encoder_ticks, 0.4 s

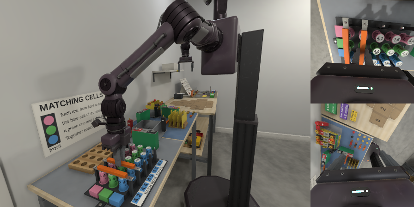R joints 161 61 -146 123 -84 29 -168, 381 -318 405, 0 0 -100, -82 -57 1, 110. L joints 78 93 -118 76 -51 9 84, 275 641 89, 0 0 -100, 15 -99 0, 14. Torso joints 853. Base. Camera -102 951 407, 54 -81 -22, -84 -54 -5
3878,2744,386,3443,1087,2379,139,110,2940,3107,708,2913,1464,2154,3009,14,853,0,0,2048

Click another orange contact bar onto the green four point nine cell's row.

3877,2743,386,3444,1088,2379,140,110,2942,3107,712,2911,1457,2155,3002,26,854,0,0,2048
